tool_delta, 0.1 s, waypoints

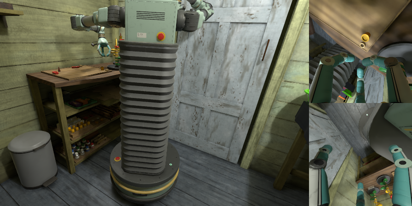R 136 -54 1229, 0 100 0, -100 0 8, 142, tips 0 -82 147, 71 41 147, -71 41 147. L -421 186 1431, 22 89 -40, -43 45 78, 25, tips 0 13 133, 21 -12 141, -21 -12 141. Base. Camera 1117, 2 39 92, 100 -6 0

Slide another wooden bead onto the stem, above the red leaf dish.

R500500500500500500500i500500500 L499501518500500501503t500500500i503499503m497499503 B500500500
